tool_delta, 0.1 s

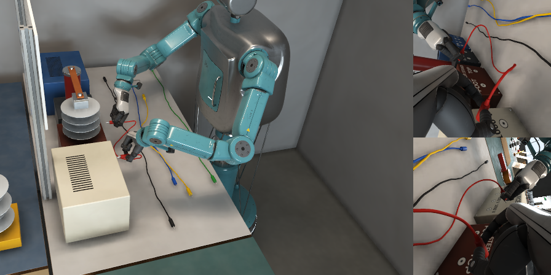R -231 1051 1397, -44 88 -18, 38 0 -93, 3, tips 18 34 106, 18 57 108, 6 45 62. L -159 1051 1210, -45 88 -18, 37 0 -93, 2, tips 18 -34 107, 19 -57 108, 6 -44 64. Base. Camera 1158, 8 61 79, 99 -13 0

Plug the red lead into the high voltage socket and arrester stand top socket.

R500500500500500500497t500502499i500497499m500499502 L500500500500500500498t500497498i501504498m500500500 B500500500
